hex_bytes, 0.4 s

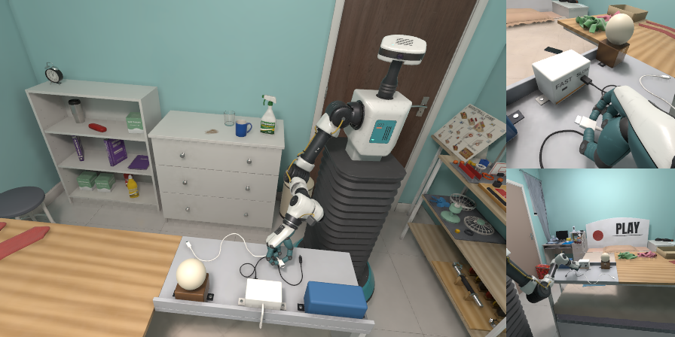R 142 799 623, 14 89 -43, -95 -1 -32, 5, tips 18 33 106, 18 60 108, 7 45 63, -10 43 56, -22 42 51. Base. Camera 842, 3 54 84, 100 -6 0

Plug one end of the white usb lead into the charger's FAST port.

7E892682F62384ABCBFFF7F47F380D800800800800800800800800800800800800800800800
